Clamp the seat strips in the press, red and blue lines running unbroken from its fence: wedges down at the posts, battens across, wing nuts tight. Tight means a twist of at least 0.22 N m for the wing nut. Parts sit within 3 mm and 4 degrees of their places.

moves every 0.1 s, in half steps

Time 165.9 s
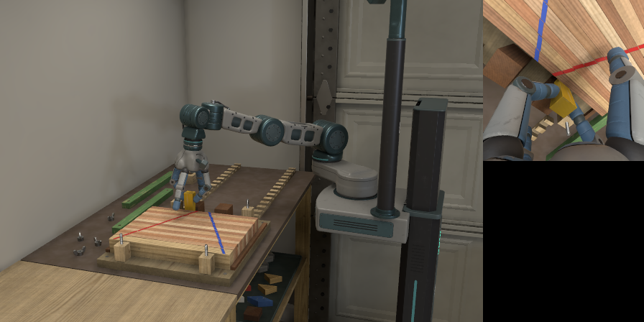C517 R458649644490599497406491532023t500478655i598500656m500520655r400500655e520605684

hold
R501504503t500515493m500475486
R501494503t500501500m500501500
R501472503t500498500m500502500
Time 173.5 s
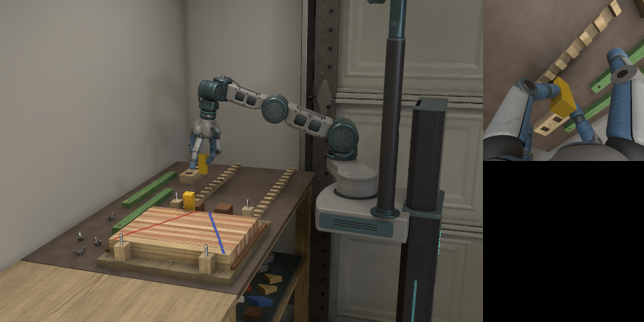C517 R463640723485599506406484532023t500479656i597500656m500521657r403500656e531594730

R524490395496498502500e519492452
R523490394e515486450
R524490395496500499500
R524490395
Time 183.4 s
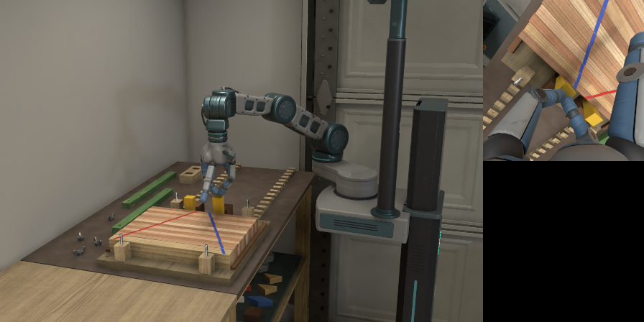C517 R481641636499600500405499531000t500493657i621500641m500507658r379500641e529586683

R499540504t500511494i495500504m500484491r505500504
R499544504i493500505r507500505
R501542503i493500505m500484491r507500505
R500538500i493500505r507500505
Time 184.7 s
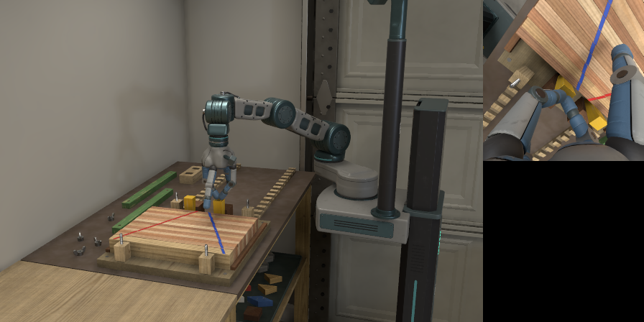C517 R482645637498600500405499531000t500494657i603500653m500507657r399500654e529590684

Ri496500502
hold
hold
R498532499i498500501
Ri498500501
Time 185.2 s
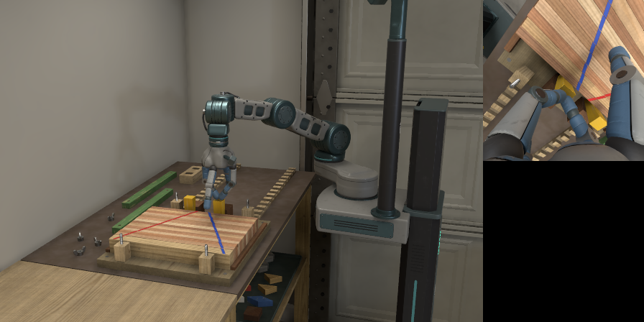C517 R482645637498600499405499531000t500494657i599500655m500507657r403500656e529590684

hold
hold
R499530497i499500500
Ri499500500
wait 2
R498510496
R495490494t500508496i504500498m500487493r495500498
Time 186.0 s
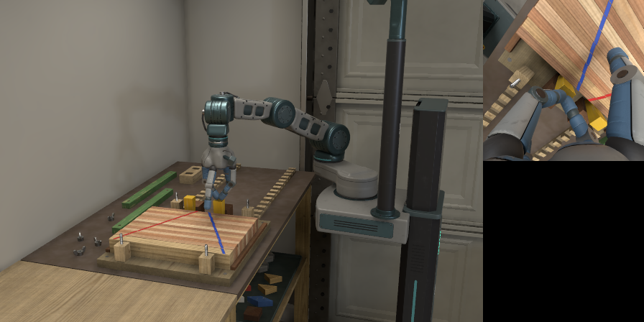C517 R482645637499600500405499531000t500493657i597500656m500507657r403500656e529589684

R486468495t500502498i514500492m500495497r484500492
R476448503t500495500i520500488m500504499r476500484
R460436511t500482500i518500488m500518500r482500488
R451434517t500476500i513500490m500525500r490500492
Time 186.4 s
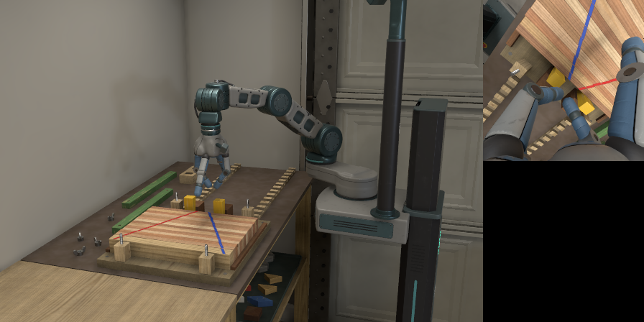C517 R475634638500600500405500531014t500483657i616500644m500515657r382500643e526579683

R457444516i510500492r493500494
R469458513
R483476507
hold
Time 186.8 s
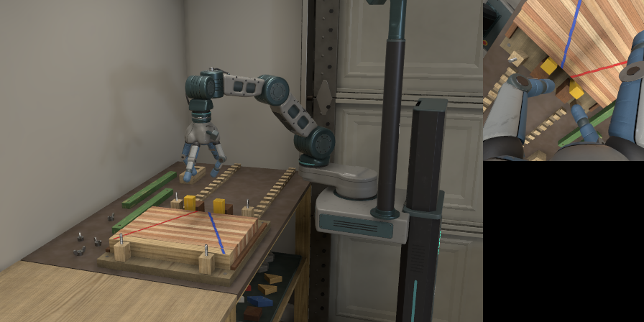C517 R470626640500600500405500531045t500468657i624500638m500532657r376500638e524570682

hold
hold
B499500499
B492500492
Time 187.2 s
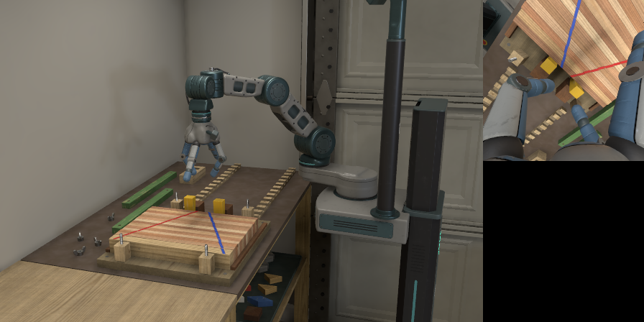C517 R470626640500600500405500531046t500468657i624500638m500533657r376500638e524570682

B478500478
R503498502 B462501462
B451502449
B446503445
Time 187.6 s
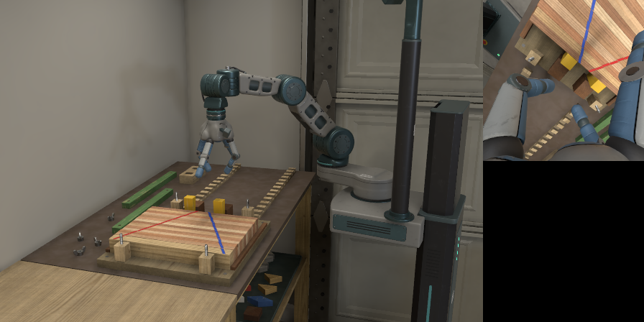C517 R483626650500600500409500542046t500468657i624500638m500533657r376500638e539570684

B447503446
B452503453
B462502464
B476501478
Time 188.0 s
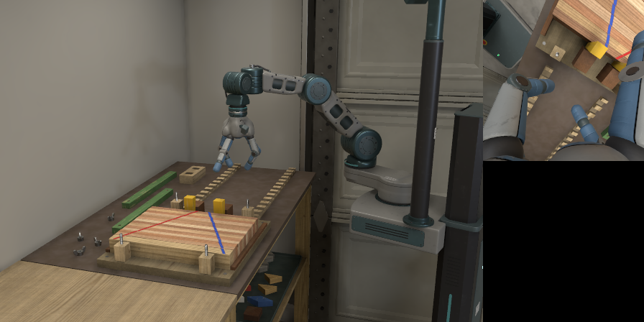C517 R498626658500600500415499553046t500468657i624500638m500533657r376500638e559570686

R497502498 B489501495
B489501512
B477500529
R505498493 B461499545
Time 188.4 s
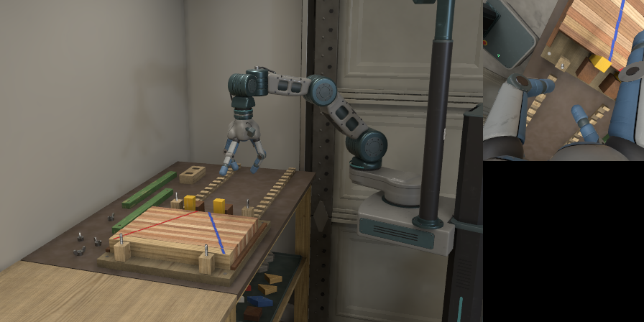C517 R504627647500600500413500550046t500468657i624500638m500533657r376500638e565570680

R507496490 B450498557
B444497563
R500498500 B443497564
B446497559
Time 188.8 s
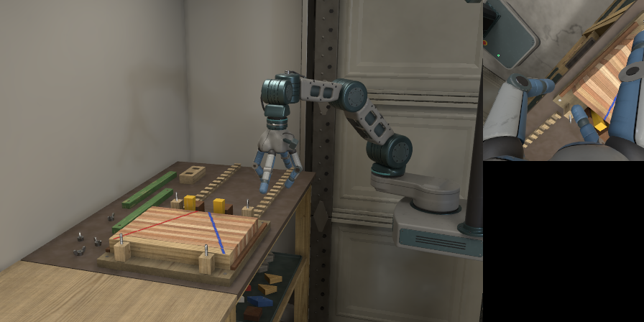C517 R525626612500600500406500535046t500468657i624500638m500533657r376500638e581570652

R499500502 B454498551
B466499538
B481499521
R497502505 B497500510
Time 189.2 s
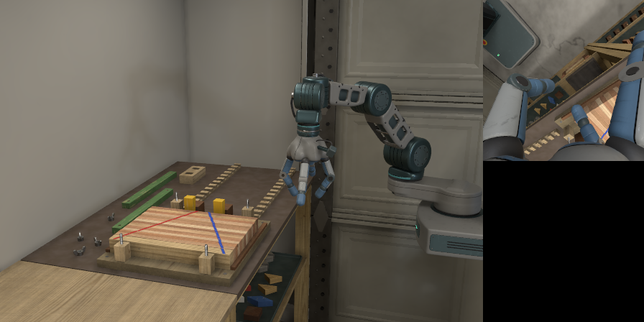C517 R544626589499600501403499523046t500468657i624500638m500533657r376500638e594571635

R495502507 B513500513
R496502502 B528500528
B541501546
B551502559
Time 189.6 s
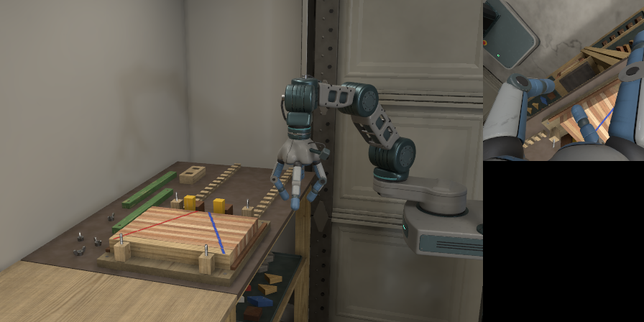C517 R536626579500600500401500513046t500468657i624500638m500533657r376500638e584571632

B557503565
R500500500 B557503564
B552503559
B544502548
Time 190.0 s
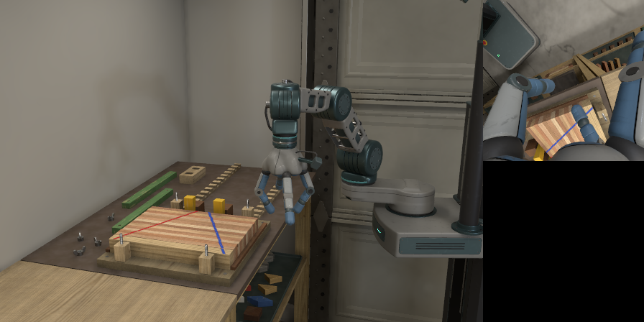C517 R526626558500600500400500494046t500468657i624500638m500533657r376500638e564570618

B532501534
B516501517
R501498503 B508500500
B515500482
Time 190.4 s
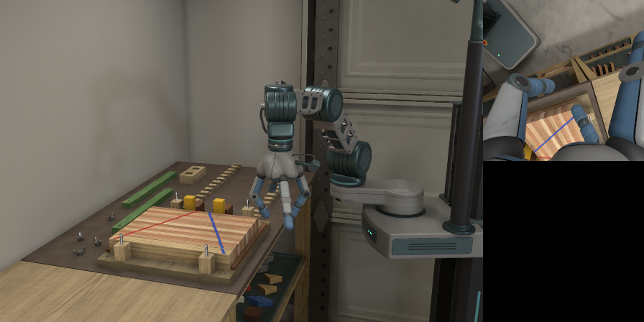C517 R523626553499600500400499490046t500468657i624500638m500533657r376500638e556570613

B530499466
R488506506 B544498452
B553498444
B556497442
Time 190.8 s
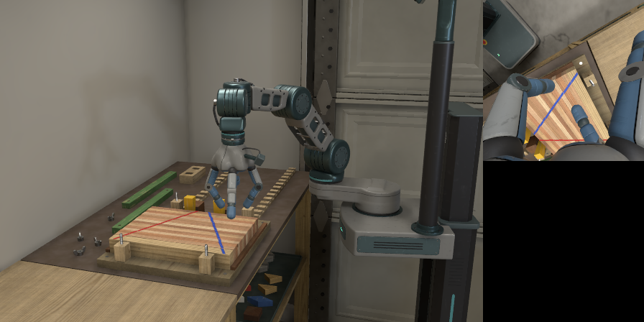C517 R490626573500600500400500505046t500468657i624500638m500533657r376500638e535571625

B555497442
B550498448
B540499460
B526499473
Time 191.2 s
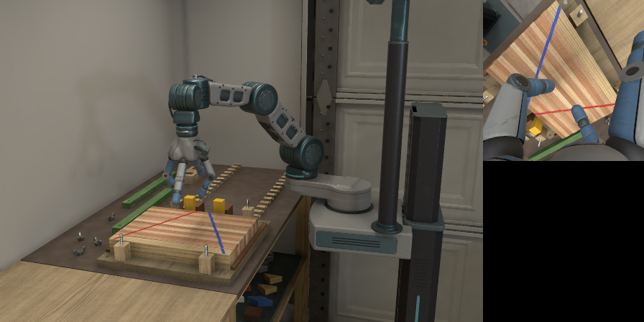C517 R462627596500600500402500519046t500468657i624500638m500533657r376500638e513570643

hold
R505496496
hold
hold
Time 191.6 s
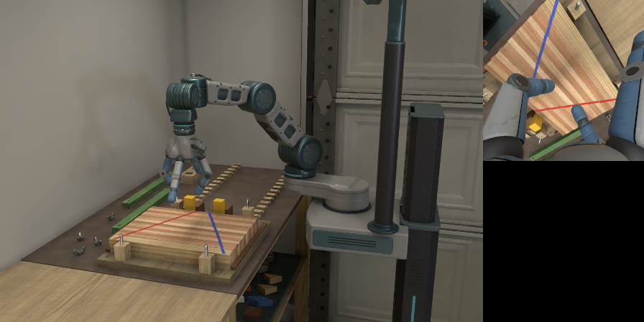C517 R461626597500600500402500520046t500468657i624500638m500533657r376500638e510570645

hold
hold
hold
hold
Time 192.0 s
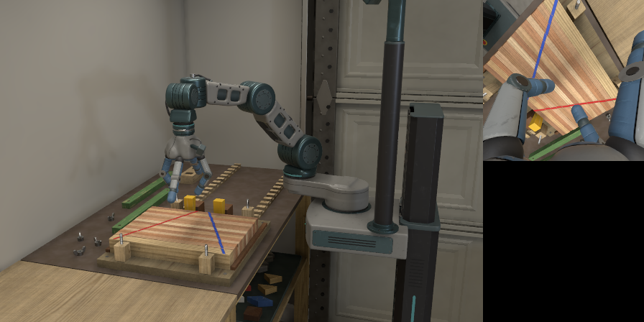C517 R461626597500600500402500520046t500468657i624500638m500533657r376500638e510570645

hold
R491504523
R481508548502502501500
R470512574503504502500
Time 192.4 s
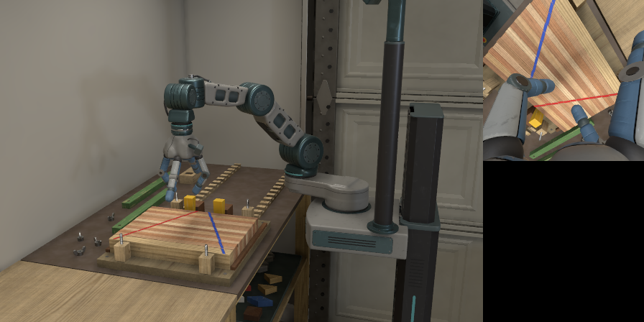C517 R458627604499600501402499521046t500468657i624500638m500533657r376500638e510572648

R467516586505504503500
R464518594505504503500
R463516596503504502500
R461516595504502501500
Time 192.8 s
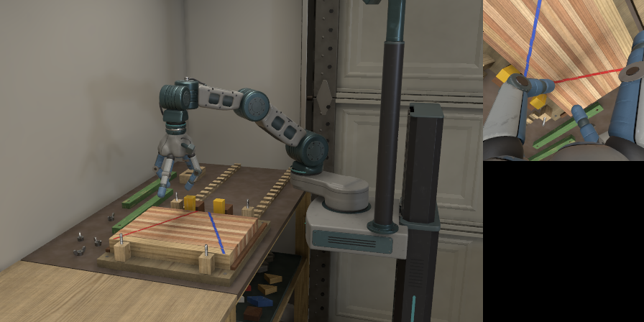C517 R451631624497600504403496524046t500468657i624500638m500533657r376500638e507578658

R462518593506502502500
R462518593505504503500
R463516596505506503500
R463516596505504503500
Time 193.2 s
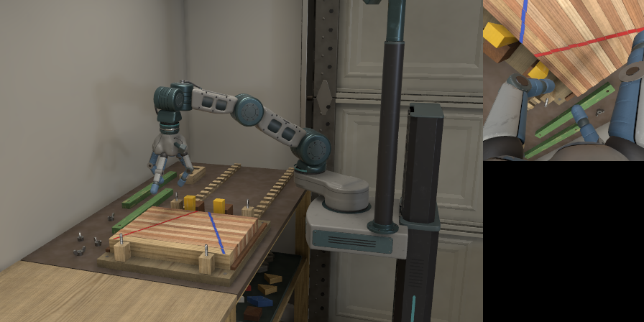C517 R443635644495600508404494526046t500468657i624500638m500533657r376500638e504584668

R463516591505504503500
R462516593505504503500
R464516590505504503500
R470514574
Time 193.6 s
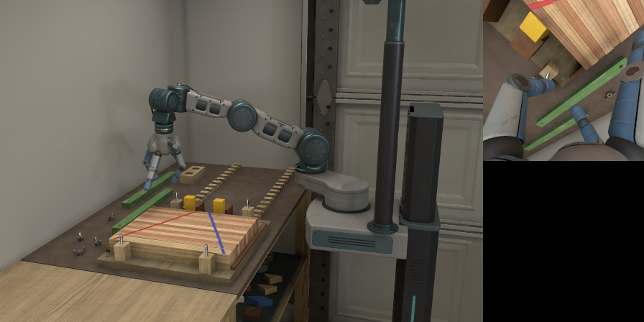C517 R435638663494599511405491528046t500468657i624500638m500533657r376500638e500590677

R478508553503502502500
R489504526
R497502508
hold
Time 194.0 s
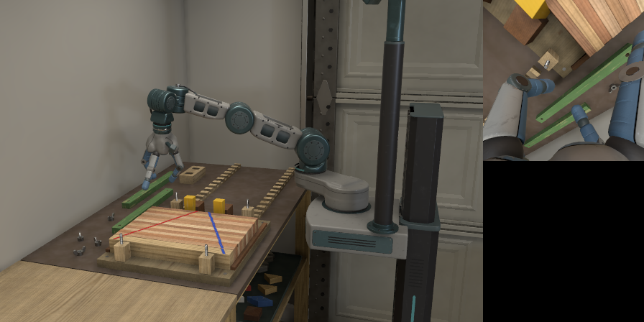C517 R433639668493599512405490529046t500468657i624500638m500533657r376500638e498593680

hold
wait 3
R499500497
hold
hold
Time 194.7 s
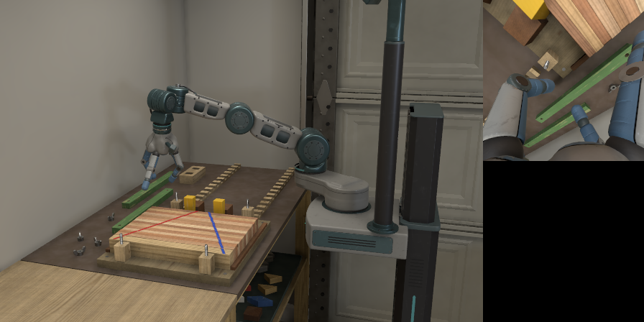C517 R433639668493599512405490529046t500468657i624500638m500533657r376500638e498593679

hold
R488516511497500498500m500499500
R474534521495500497500t500505498i498500501m500491497r501500501
R463546528493500495500t500500501i499500500m500499500r500500499
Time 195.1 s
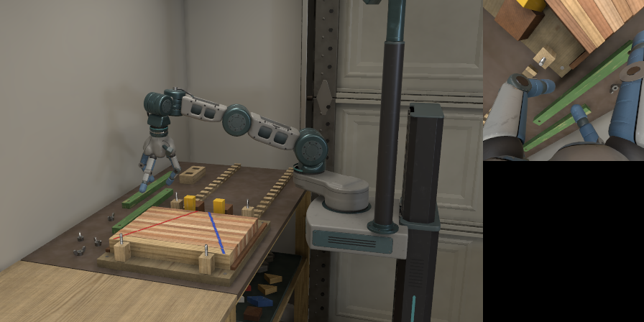C517 R430642670495599510405492529044t500468657i624500638m500531657r376500638e496594680

R461550529493500495500t500508498i498500502m500488496r502500501
R459552530492500497500t500498501i501500499m500502501r499500499
R458554532492500497500t500499500m500503501
R458554532494500498500t500496501
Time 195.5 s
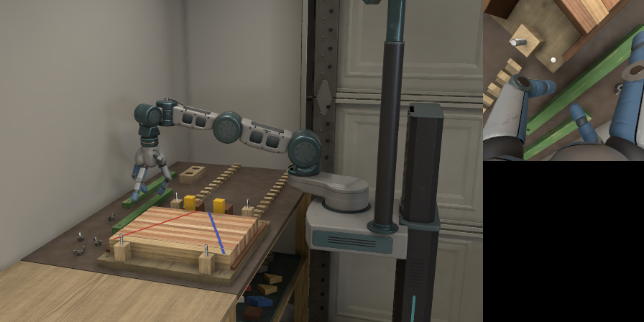C517 R422653676498600505404497529038t500470657i623500639m500527656r376500638e489601682

R459552530494500498500
R465548526494500498500
R472544519496500499500
R482538512
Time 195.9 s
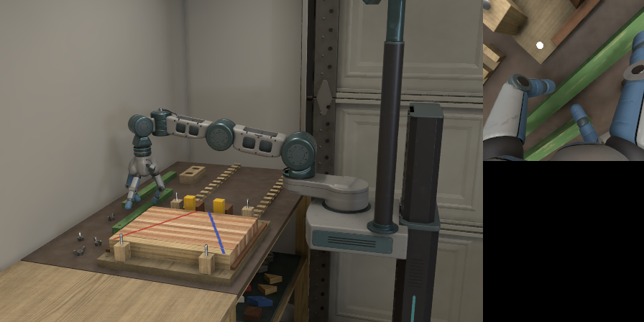C517 R415665682500600500404501529043t500469657i624500638m500530657r376500638e483607682

R491534506500500500500
R496530502
R498528499
R501518498
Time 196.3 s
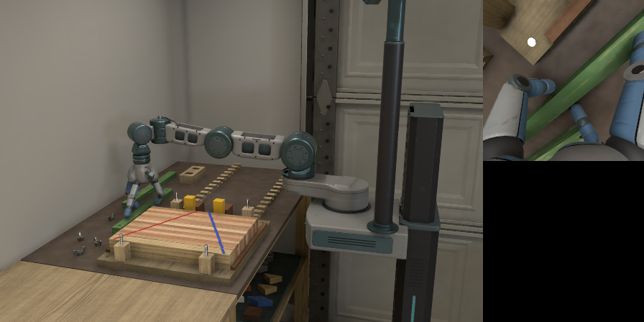C517 R414671682501600500404501530043t500469657i624500638m500530657r376500638e482614681

hold
hold
Rt500504500m500496500
R498500499
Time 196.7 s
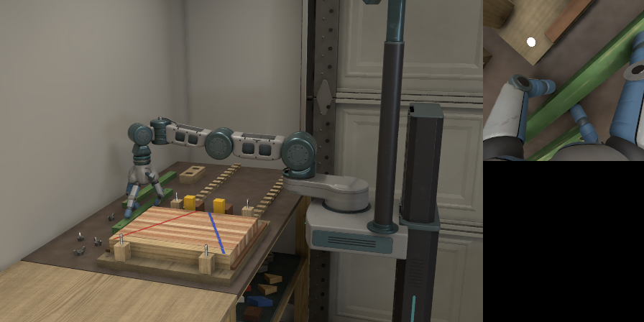C517 R414671682501600500404501530040t500471657i624500638m500529657r376500638e482615682

Rt500504500
Rt500504500m500496500
Rt500504500m500496500
Rt500504500
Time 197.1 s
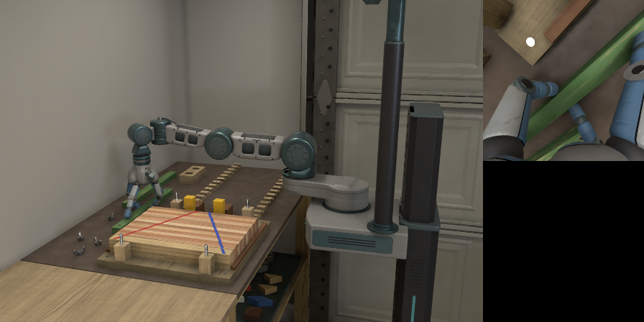C517 R414671682501600500404501530031t500475657i624500638m500525657r376500638e482615682

Rt500504500m500499500
Rt500503499m500495498r501500501
Rt500510495i497500503m500482492r505500505
Rt500517490i495500505m500471484r507500506
R500496500t500519489i493500506m500469481
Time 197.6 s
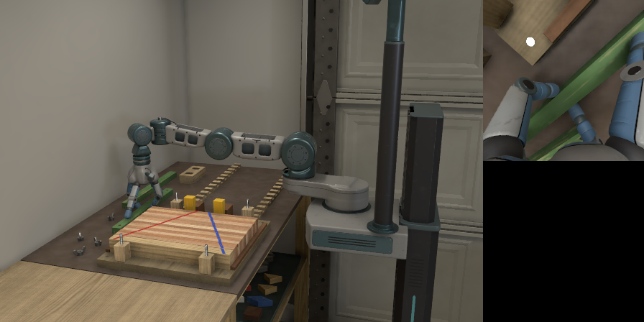C517 R414671682501600500404501530026t500478656i622500640m500523657r379500641e482615682

R500484500t500520490i493500505m500469482r507500505
R503468499t500519490i493500505r507500505
R507452497i493500505
R512438494r507500505
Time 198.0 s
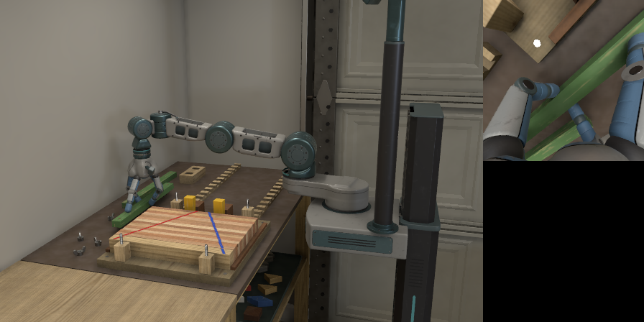C517 R415664682500600500405500530026t500478656i620500641m500523657r381500642e483609681

R520426482
R526420469
R532420461
R538426453
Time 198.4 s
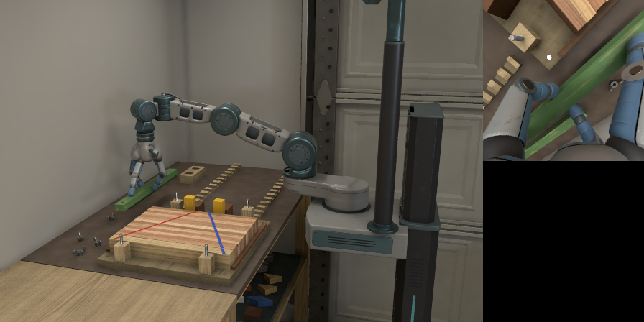C517 R420648675500600500405500530026t500478656i620500641m500523657r381500642e487593679

R543446438
R548466424
R549482415
R551488413
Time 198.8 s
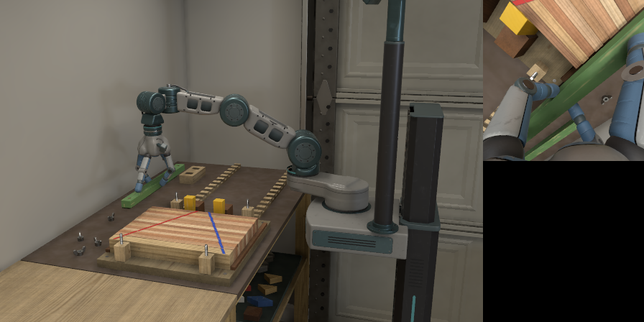C517 R430641659500600500405500530026t500478656i620500641m500523657r381500642e494585676

R549492412
R551492413
R552492414
R555492417
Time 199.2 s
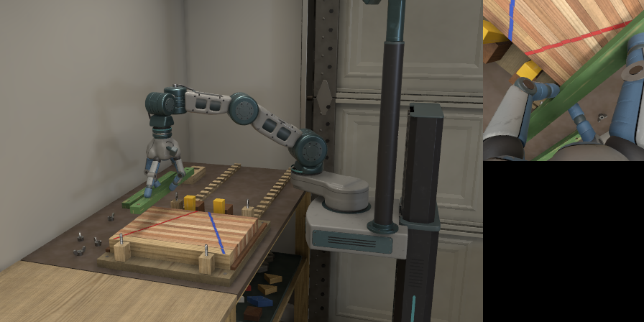C517 R440639641500600500405500530026t500478656i620500641m500523657r381500642e500583670

R560494420e525492471
R564496425
R571496433
R576498436
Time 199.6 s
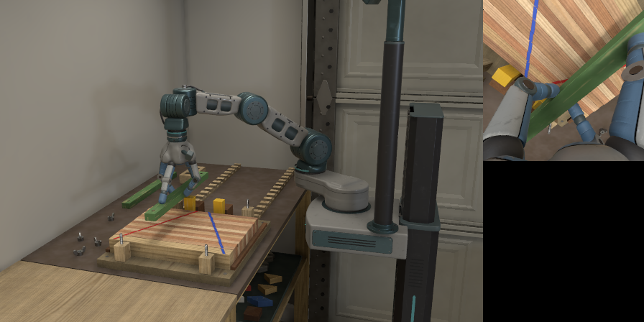C517 R454638626500600500405500530026t500478656i620500641m500523657r381500642e507582664

R579500438
R578500440498502499500i493500505m500469481r507500505
R578500440
R579500443
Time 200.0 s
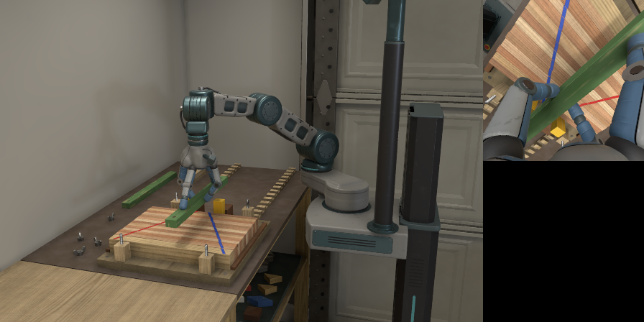C517 R471638613500600500405500531026t500478656i619500642m500523657r381500642e517582660

R573506448501500498500
R567510456
R556516468
R549520478
